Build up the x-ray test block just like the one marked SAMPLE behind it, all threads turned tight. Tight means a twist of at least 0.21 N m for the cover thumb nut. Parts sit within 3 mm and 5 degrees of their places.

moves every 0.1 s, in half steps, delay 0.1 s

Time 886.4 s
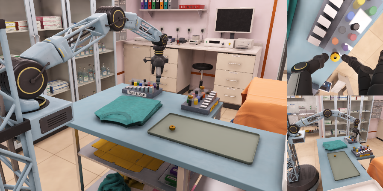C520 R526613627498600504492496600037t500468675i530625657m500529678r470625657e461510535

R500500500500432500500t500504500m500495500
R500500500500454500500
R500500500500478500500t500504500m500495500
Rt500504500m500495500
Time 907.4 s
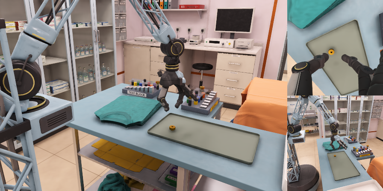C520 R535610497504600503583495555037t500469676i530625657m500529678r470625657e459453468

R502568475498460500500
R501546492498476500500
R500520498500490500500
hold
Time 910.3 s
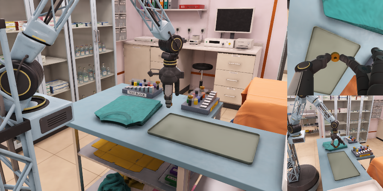C520 R531603506501600503515497599022t500477675i530607670m500522678r470608670e460452459

R455500633500428502500i500493504r500499501
R453500633500428500500r500498501
R455498633500428500500
R455500633500428500500i500498501r500500499
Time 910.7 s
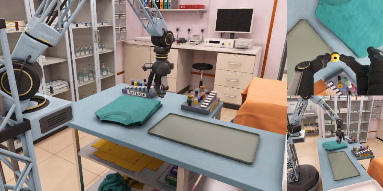C520 R522602533499600502464497593022t500477675i530599675m500522678r470605672e463455467

R455500633502430500500r500499500
R453500633502430500500r500497501
R455500633502428500500i500499500r500494503
R455500633500428500500
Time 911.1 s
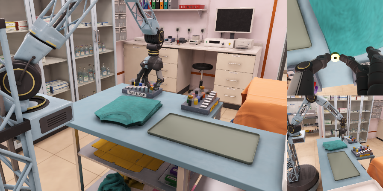C520 R513602560497600501424497564022t500477675i530598676m500522678r470602673e467462478

R455498633500430500500i500499500r500495502e529560564
R454498635502430500500i500498501e525564567
R455498633502428500500e518566574
R455500633502428500500
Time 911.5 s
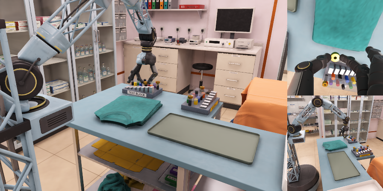C520 R504602587496600500402497519022t500477675i530596676m500522678r470596676e473474491

R455500633502428500500
R455500633502430500500
R455498633502430500500
R455500631502430500500
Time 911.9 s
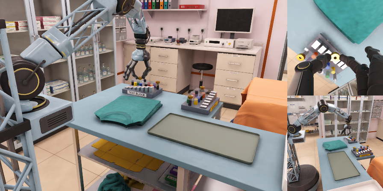C520 R495602614496600498405496469022t500477675i530595677m500522678r470595676e474490509

R458500627502432500500
R460504616502436498500
R463510606502444498500
R470520588502452498500
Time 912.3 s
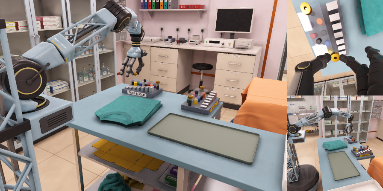C520 R486602639496600496431495428022t500477675i530595677m500522678r470595676e467509530

R482530560502464500500
R491532532502476500500
R498520511
R500506502
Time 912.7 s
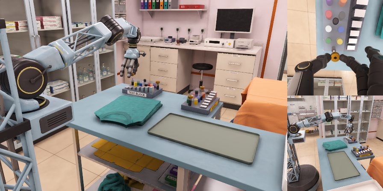C520 R481607652497600495453494412022t500477675i530595677m500522678r470595676e458525543

R502498500502500498500
hold
hold
R502504500
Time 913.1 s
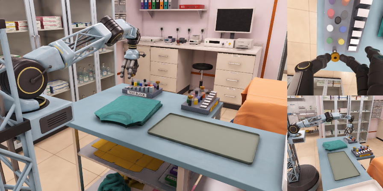C520 R481608653498600496454495411022t500477675i530595677m500522678r470595676e457525543

R504510499
R504516499
R502516500
R500516500498500502500
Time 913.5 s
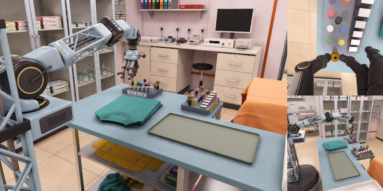C520 R482610653498600496454496411022t500477675i530595677m500522678r470595676e458526543

R500516500
R500514500500500500500
hold
hold
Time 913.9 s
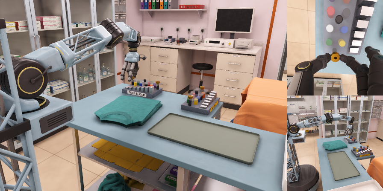C520 R482613653497600495454495411022t500477675i530595677m500522678r470595676e458528544

R500502500500504500500
R500502500500522500500
R500502500500544500500
R500502500500568502500e490484502
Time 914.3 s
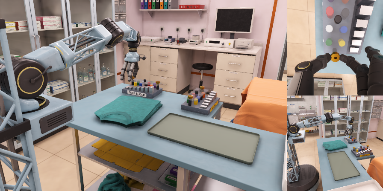C520 R482613653498600496449495414022t500477675i530595677m500522678r470595676e458527544

R500502500500588502500e477472508
R500502500500596500500e465462510
R500504500500596500500e462462512
R500502500500592502500
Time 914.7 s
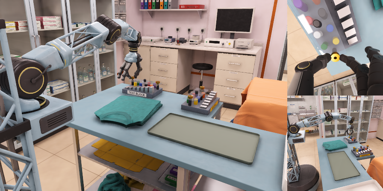C520 R482613653496600498411495454022t500477675i530595677m500522678r470595676e454522544

R502502500500592502500
R500502500500592502500
R500502500500592500500
R500502500500592500500e480476503
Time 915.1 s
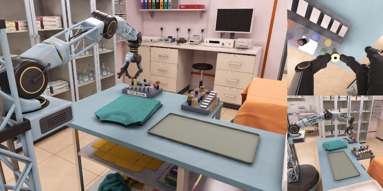C520 R482613652495600501402495517022t500477675i530595677m500522678r470595676e450517545

R500504500500592500500
R500504500500590502500
R500502502500590502500
R500504502500592500500
